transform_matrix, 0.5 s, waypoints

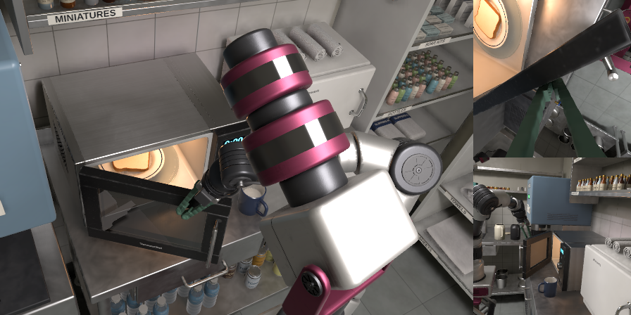R 400 122 255, 34 22 -91, -77 -49 -41, 0. Camera -158 436 1127, 55 -43 -72, -47 -87 15
matrix: 0.536 -0.772 0.342 0.400 -0.844 -0.488 0.221 0.122 -0.004 -0.407 -0.913 0.255; gripper: 0.000

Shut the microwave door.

matrix: 0.457 -0.753 0.473 0.486 -0.889 -0.389 0.240 0.052 0.003 -0.530 -0.848 0.254
